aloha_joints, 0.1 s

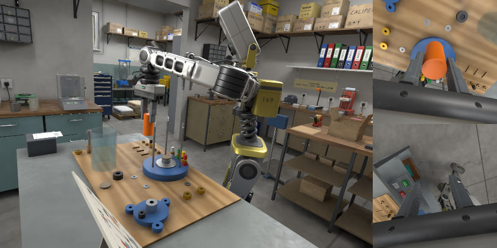R joints 107 70 -87 104 -79 107 -94, 400 -350 1151, 0 0 -100, -76 -65 0, 47. L joints 122 80 -110 105 -82 100 -97, 378 415 1112, 0 1 -100, 85 -52 0, 37. Torso joints 484. Base. Camera 109 1113 1301, 18 -95 -26, -97 -21 9
[2.131, 1.402, -1.919, 1.832, -1.437, 1.745, -1.695, 0.34, 1.860, 1.221, -1.515, 1.815, -1.387, 1.861, -1.648, 0.42, 0.484, 0.000, 0.000, 0.000]

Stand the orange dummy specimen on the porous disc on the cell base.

[2.178, 1.369, -1.854, 1.880, -1.361, 1.830, -1.631, 0.27, 1.860, 1.221, -1.515, 1.816, -1.387, 1.861, -1.647, 0.42, 0.484, 0.000, 0.000, 0.000]
